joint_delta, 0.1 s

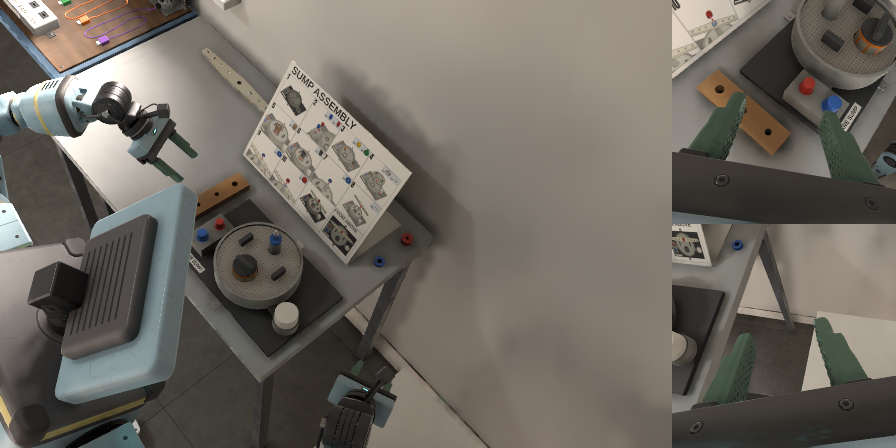R joints 109 76 -61 116 -95 58 12, 561 -326 1038, 67 37 -64, 49 -87 1, 52. L joints 111 83 -66 118 -68 58 -23, 495 310 1021, 44 -59 -67, -81 -59 -2, 64. Torso joints 355. Base. Camera 135 -554 2271, 38 37 -84, 81 -57 12

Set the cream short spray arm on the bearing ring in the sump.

R500500500499500500500500 L500500500500500500500500 B530532471
